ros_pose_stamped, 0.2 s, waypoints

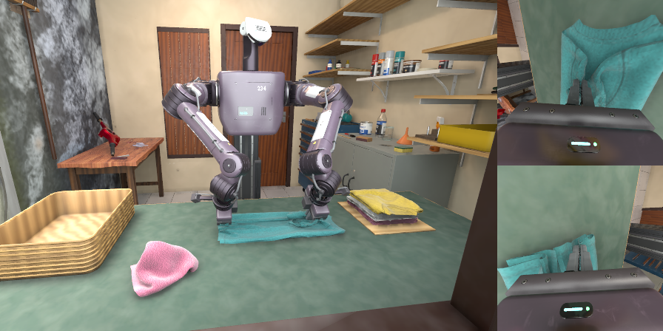R 410 -155 26, -59 0 -81, -81 2 59, 2. L 435 156 32, -59 1 -81, 81 -1 -59, 4. Base. Camera 1231 -196 453, -95 15 -27, 16 99 0
right_pose: {position: {x: 0.4099, y: -0.1545, z: 0.0260}, orientation: {x: 0.666, y: -0.679, z: -0.218, w: 0.220}}
right_gripper: {position: 0.0022}
left_pose: {position: {x: 0.4353, y: 0.1559, z: 0.0324}, orientation: {x: -0.679, y: -0.666, z: 0.215, w: 0.222}}
left_gripper: {position: 0.0035}
base: {forward: 0.0000, left: 0.0000, turn_left: 0.000}

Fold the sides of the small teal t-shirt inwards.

right_pose: {position: {x: 0.4090, y: -0.1552, z: 0.0255}, orientation: {x: 0.664, y: -0.683, z: -0.217, w: 0.215}}
right_gripper: {position: 0.0000}
left_pose: {position: {x: 0.4333, y: 0.1562, z: 0.0324}, orientation: {x: -0.679, y: -0.666, z: 0.216, w: 0.222}}
left_gripper: {position: 0.0012}
